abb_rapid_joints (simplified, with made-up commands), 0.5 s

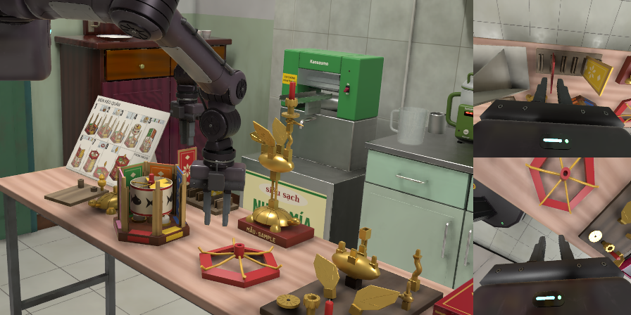R joints 91 50 -123 96 -57 -2 66, 460 -280 931, 0 0 -100, 93 -37 0, 26. L joints 91 46 -125 72 -56 12 -33, 541 360 941, 1 -3 -100, 46 -89 3, 20. Torso joints 877. Base. Camera 129 -1418 1392, 30 92 -26, 95 -30 4
T_ROB_R: MoveAbsJ [90.9,49.9,-123.0,95.6,-57.4,-2.4,66.2], v10, fine, tool0;
T_ROB_R: g_MoveTo 26.1;
T_ROB_L: MoveAbsJ [91.2,46.0,-124.6,71.9,-56.1,12.0,-33.5], v10, fine, tool0;
T_ROB_L: g_MoveTo 19.7;
Set_torso [876.7];
Set_base [0.0,0.0,0.0];

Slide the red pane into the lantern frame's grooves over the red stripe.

T_ROB_L: MoveAbsJ [85.2,43.1,-124.4,66.6,-51.4,11.8,-33.9], v100, fine, tool0;
